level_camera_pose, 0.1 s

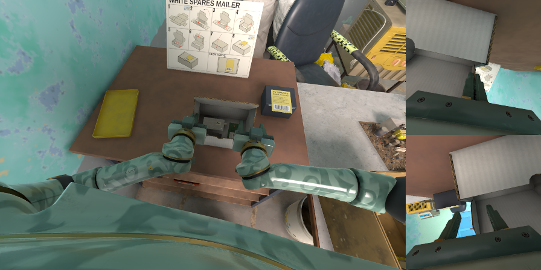R 164 477 320, 18 39 90, -98 0 19, 58. L -29 477 358, 17 40 90, -98 0 19, 2. Base. Head 13 59. Camera 583, 0 86 51, 100 0 0
R541619330518539590402500519058 L493619340517540590402500519002 B500500500 E500500

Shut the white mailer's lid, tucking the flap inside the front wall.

R540618324517540590402501518058 L493619340518540590402501519004
